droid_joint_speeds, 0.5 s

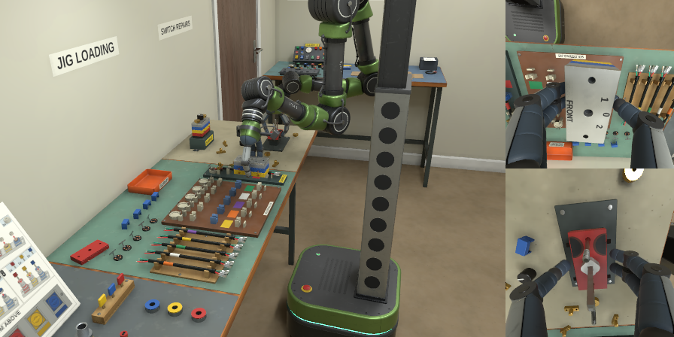R joints -24 -23 122 -16 -62 -155, 365 -120 59, 0 0 -100, -100 -4 0, 57, tips 0 -37 145, 12 37 147, -12 37 147. L joints 54 -8 130 -22 -88 -150, 256 531 177, 0 0 -100, 0 100 0, 42, tips 0 29 145, 12 -30 147, -12 -30 147. Torso joints 704. Base. Camera -149 1706 743, 29 -86 -41, -95 -31 -2

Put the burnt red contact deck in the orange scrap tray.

[0.00, 0.00, 0.00, 0.00, 0.00, 0.00, 0.76, 0.000, 0.018, -0.002, 0.000, -0.015, -0.002, 0.000, -0.015, -0.002, 0.00, 0.00, 0.00, 0.00, 0.00, 0.00, 0.78, 0.000, 0.000, 0.000, 0.000, 0.000, 0.000, 0.000, 0.000, 0.000, 0.000, 0.000, 0.000, 0.000]
